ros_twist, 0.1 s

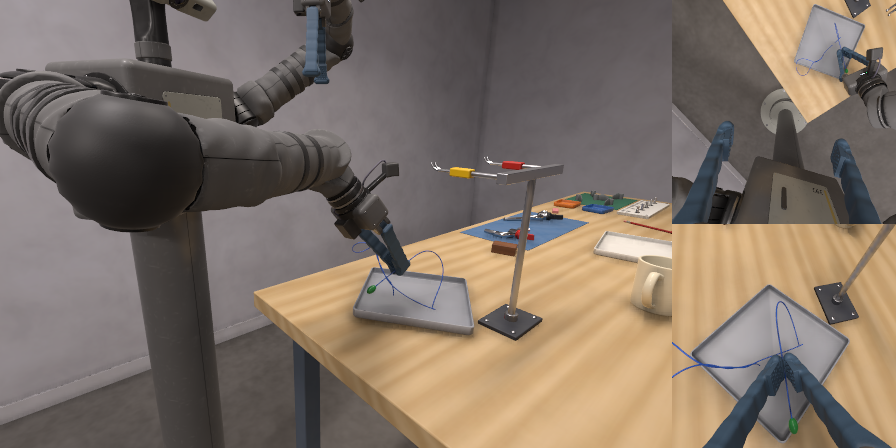R 520 -14 91, 50 34 -79, 71 -68 16, 0. L 315 128 443, 0 0 -100, 17 -99 0, 124. Camera 571 -649 348, -25 93 -27, 96 27 0

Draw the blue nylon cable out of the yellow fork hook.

right_twist: {linear: {x: 0.002, y: 0.002, z: -0.026}, angular: {x: 0.32, y: 0.10, z: -0.15}}
right_gripper: {position: 0.000}
left_twist: {linear: {x: 0.000, y: 0.000, z: 0.000}, angular: {x: 0.00, y: 0.00, z: 0.00}}
left_gripper: {position: 0.124}
